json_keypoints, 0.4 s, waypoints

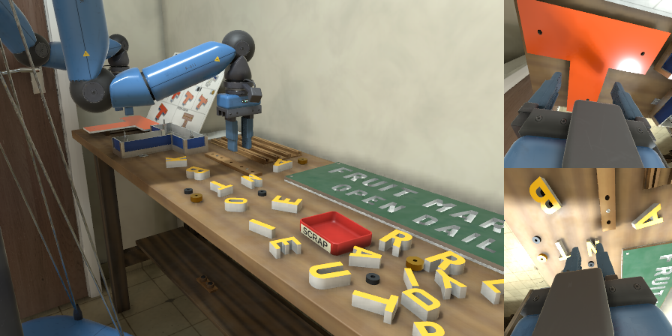R 289 -455 91, 1 1 -100, 87 -50 0, 30. L 603 165 77, 0 0 -100, -49 -87 0, 94. Base. Camera -595 -892 360, 86 40 -32, 41 -91 -1
{"right": {"points": [287.6, -455.6, 210.8, 266.8, -442.2, 90.7, 310.4, -467.1, 90.9]}, "left": {"points": [603.0, 164.9, 196.7, 574.5, 115.6, 76.7, 630.8, 214.7, 76.7]}, "base": [0.0, 0.0, 0.000]}

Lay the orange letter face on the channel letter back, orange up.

{"right": {"points": [240.5, -522.6, 188.3, 219.1, -510.4, 68.2, 262.6, -535.3, 68.4]}, "left": {"points": [602.6, 165.7, 196.2, 574.7, 115.5, 76.4, 630.4, 215.0, 76.0]}, "base": [0.0, 0.3, 0.000]}
